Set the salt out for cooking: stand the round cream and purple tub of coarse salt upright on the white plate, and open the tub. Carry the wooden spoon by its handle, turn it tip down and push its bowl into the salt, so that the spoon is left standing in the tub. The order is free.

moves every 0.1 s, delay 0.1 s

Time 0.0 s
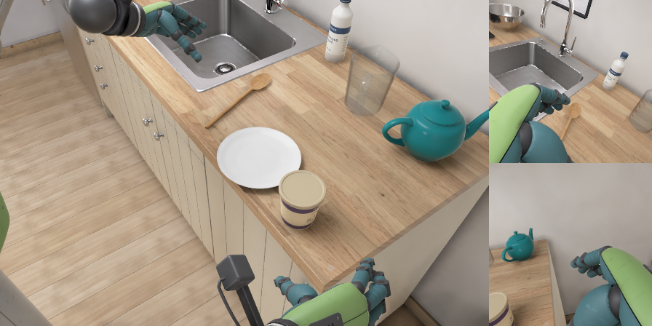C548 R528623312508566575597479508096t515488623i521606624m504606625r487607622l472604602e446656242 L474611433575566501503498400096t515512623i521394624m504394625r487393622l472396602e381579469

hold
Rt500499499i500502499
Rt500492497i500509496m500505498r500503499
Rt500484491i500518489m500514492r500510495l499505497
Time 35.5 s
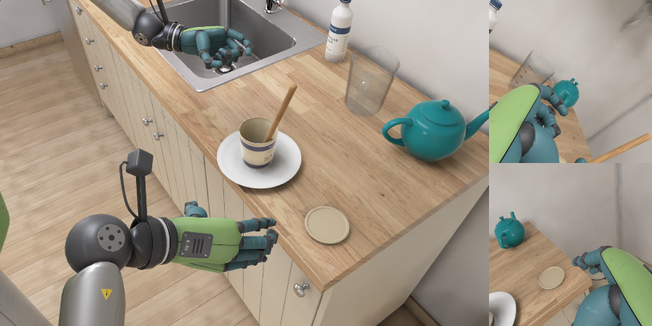C548 R496631341522564573596500471096t515482620i521608623m504612622r487613618l472610598e461622229 L494622433558513419419500442039t515491615i515416616m506457574r490460566l478461560e383564464

hold
hold
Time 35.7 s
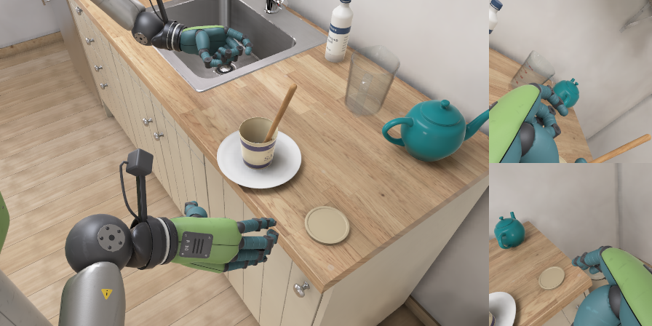C548 R496631341522564573596500471096t515482620i521608623m504612622r487613618l472610598e461622229 L494622433558513419419500442039t515491615i515416616m506457574r490460566l478461560e383565464

hold
hold
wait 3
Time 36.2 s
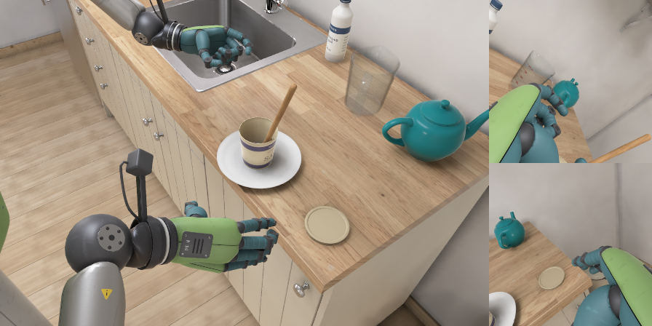C548 R496631341522564573596500471096t515482620i521608623m504612622r487613618l472610598e461622229 L494622433558513419419500442039t515491615i515416616m506457574r490460566l478461560e383565464

hold
hold
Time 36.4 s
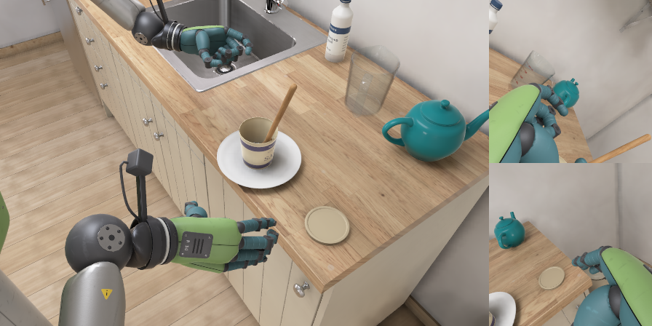C548 R496631341522564573596500471096t515482620i521608623m504612622r487613618l472610598e461622229 L494622433558513419419500442039t515491615i515416616m506457574r490460566l478461560e383565464

hold
hold
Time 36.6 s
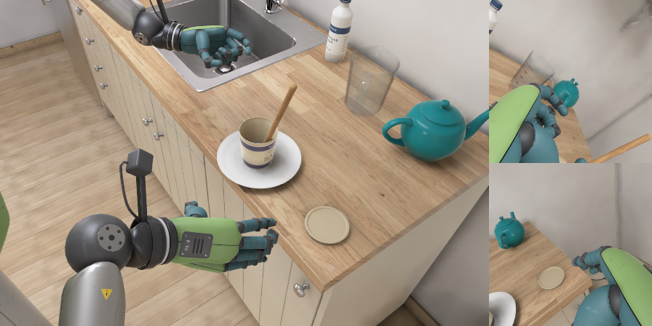C548 R496631341522564573596500471096t515482620i521608623m504612622r487613618l472610598e461622229 L494622433558513419419500442039t515491615i515416616m506457574r490460566l478461560e383565464

hold
hold
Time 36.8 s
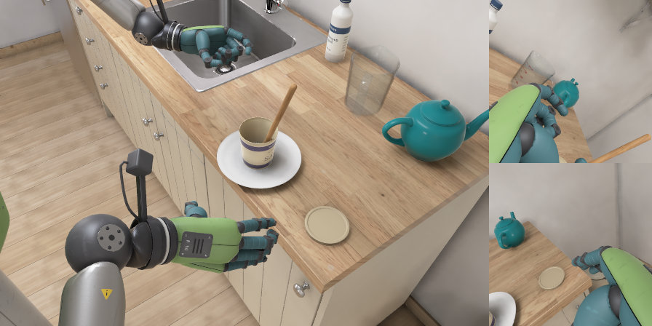C548 R496631341522564573596500471096t515482620i521608623m504612622r487613618l472610598e461622229 L494622433558513419419500442039t515491615i515416616m506457574r490460566l478461560e383565464

hold
hold
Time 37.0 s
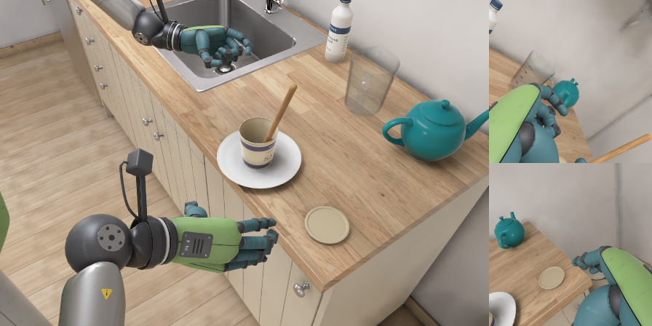C548 R496631341522564573596500471096t515482620i521608623m504612622r487613618l472610598e461622229 L494622433558513419419500442039t515491615i515416616m506457574r490460566l478461560e383565464

hold
hold
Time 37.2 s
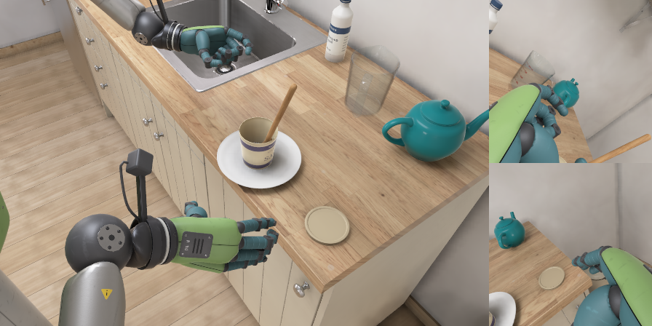C548 R496631341522564573596500471096t515482620i521608623m504612622r487613618l472610598e461622229 L494622433558513419419500442039t515491615i515416616m506457574r490460566l478461560e383565464

hold
hold
